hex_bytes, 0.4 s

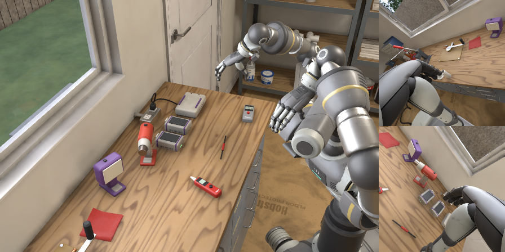R 142 793 1305, 10 99 5, -98 9 19, 81, tips 13 -12 101, 17 92 102, 3 95 101, -11 97 98, -23 92 83. L 256 689 899, 0 100 0, 92 0 40, 81, tips 13 10 103, 18 -89 104, 3 -89 105, -11 -90 102, -24 -88 86. Camera 1179, -2 61 79, 100 3 0

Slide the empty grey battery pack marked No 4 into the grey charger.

6FBA7AA1C8977B7B9A0007FA72B7C98008887D380083B7FB8008008007FC80D804800800800800800800000800800800800800800800800800800800800800800800
